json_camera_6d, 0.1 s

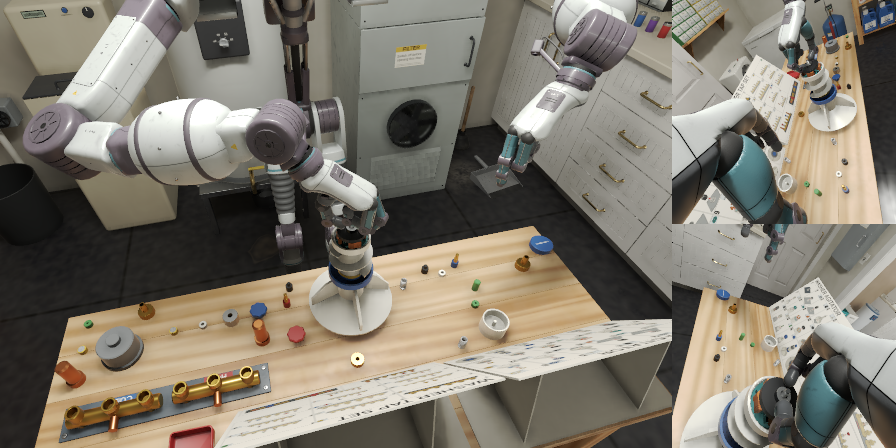R 32 13 781, 4 70 71, 96 18 -23, 11, tips 25 35 134, 26 78 136, 9 55 80. L 367 -118 811, 1 69 72, 71 -51 48, 56, tips 21 -6 153, 21 -110 155, 9 -54 92. Camera 835, -2 -70 -72
{"right": {"position": [0.032, 0.013, 0.781], "rotation": [0.288, -0.689, 0.665, 0.957, 0.175, -0.232], "gripper": 0.011, "thumb": [0.025, 0.035, 0.134], "index": [0.026, 0.078, 0.136], "middle": [0.009, 0.055, 0.080]}, "left": {"position": [0.367, -0.118, 0.811], "rotation": [-0.705, -0.502, 0.500, 0.709, -0.514, 0.482], "gripper": 0.056, "thumb": [0.021, -0.006, 0.153], "index": [0.021, -0.110, 0.155], "middle": [0.009, -0.054, 0.092]}}

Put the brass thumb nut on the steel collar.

{"right": {"position": [0.032, 0.012, 0.780], "rotation": [0.288, -0.689, 0.665, 0.957, 0.175, -0.232], "gripper": 0.010, "thumb": [0.024, 0.037, 0.134], "index": [0.026, 0.079, 0.136], "middle": [0.009, 0.055, 0.088]}, "left": {"position": [0.367, -0.118, 0.812], "rotation": [-0.705, -0.502, 0.500, 0.709, -0.514, 0.482], "gripper": 0.056, "thumb": [0.021, -0.005, 0.153], "index": [0.021, -0.110, 0.155], "middle": [0.009, -0.054, 0.093]}}
